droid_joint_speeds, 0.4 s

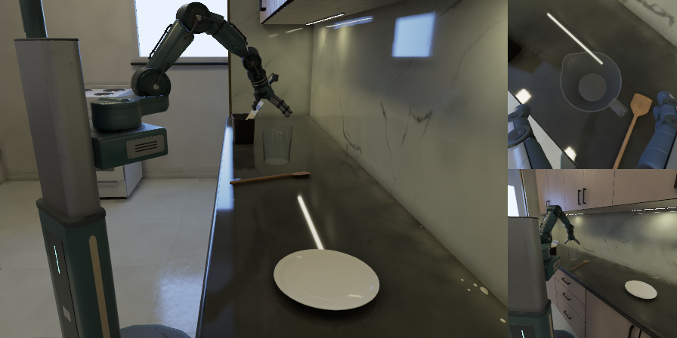R joints -13 33 29 101 28 24 46, 635 -76 204, 51 1 -86, 3 -100 0, 106, tips 0 -81 110, 10 80 112, -10 80 112. Torso joints 772. Camera -452 -981 444, 70 64 -31, 68 -74 0

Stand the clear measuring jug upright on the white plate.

[-0.06, -0.02, 0.11, -0.12, -0.16, -0.06, 0.28, 0.00, 0.000, 0.000, 0.000, 0.000, 0.000, 0.000, 0.000, 0.000, 0.000, 0.000]
